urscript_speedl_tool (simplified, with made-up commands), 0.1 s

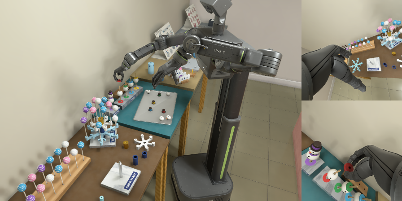R -221 854 1543, 0 100 0, -94 0 35, 23, tips 13 22 104, 20 57 106, 5 58 105, -8 36 47, -18 35 43. L 66 526 922, 0 100 0, 99 0 16, 81, tips 13 10 103, 18 -89 104, 3 -90 105, -11 -90 102, -24 -88 86. Base. Camera 1058, 0 56 83, 100 0 0

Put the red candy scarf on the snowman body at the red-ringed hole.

right: speedl(in_tool([0.020, -0.008, 0.066, 0.00, 0.00, 0.00]), a=5)
right: rq_move(230)
right: set_thumb([0.000, 0.000, 0.000])
right: set_index([0.000, 0.000, 0.000])
right: set_middle([0.000, 0.000, 0.000])
right: set_ring([0.000, 0.000, 0.000])
right: set_little([0.000, 0.000, 0.000])
left: speedl(in_tool([0.000, 0.000, 0.000, 0.00, 0.00, 0.00]), a=5)
left: rq_move(0)
left: set_thumb([0.000, 0.000, 0.000])
left: set_index([0.000, 0.000, 0.000])
left: set_middle([0.000, 0.000, 0.000])
left: set_ring([0.000, 0.000, 0.000])
left: set_little([0.000, 0.000, 0.000])
set_base([0.000, 0.000, 0.00])
